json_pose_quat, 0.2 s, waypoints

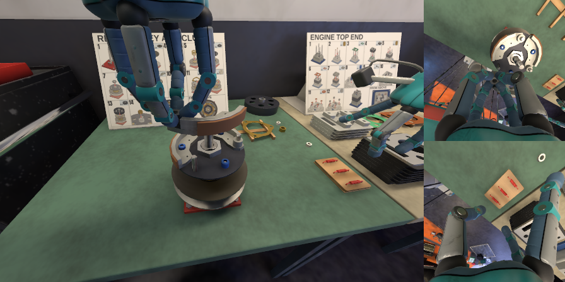R 293 -350 109, -4 1 -100, 1 -100 -1, 43, tips 0 -29 123, 94 0 110, 0 28 123, -96 0 108. L 309 4 202, -1 -1 -100, 97 -23 -1, 9, tips 0 11 123, 11 0 122, 0 -11 123, -12 0 123. Base. Head -9 38. Camera 161 -14 271, 78 -13 -62, -16 -99 0
{"right": {"position": [0.293, -0.350, 0.109], "rotation": [0.003, -1.000, -0.004, 0.019], "gripper": 0.043, "thumb": [0.000, -0.029, 0.123], "index": [0.094, 0.000, 0.110], "middle": [0.000, 0.028, 0.123], "ring": [-0.096, 0.000, 0.108]}, "left": {"position": [0.309, 0.004, 0.202], "rotation": [0.001, -0.785, -0.619, 0.006], "gripper": 0.009, "thumb": [0.000, 0.011, 0.123], "index": [0.011, 0.000, 0.122], "middle": [0.000, -0.011, 0.123], "ring": [-0.012, 0.000, 0.123]}, "base": [0.000, 0.000, 0.000], "head": [-0.163, 0.664]}

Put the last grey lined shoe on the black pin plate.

{"right": {"position": [0.294, -0.350, 0.109], "rotation": [0.003, -1.000, -0.001, 0.020], "gripper": 0.044, "index": [0.096, 0.000, 0.108]}, "left": {"position": [0.304, -0.010, 0.167], "rotation": [0.000, -0.740, -0.673, 0.005], "gripper": 0.000, "thumb": [0.000, -0.007, 0.112], "index": [-0.013, 0.000, 0.107], "middle": [0.000, 0.015, 0.106], "ring": [0.011, 0.000, 0.106]}}
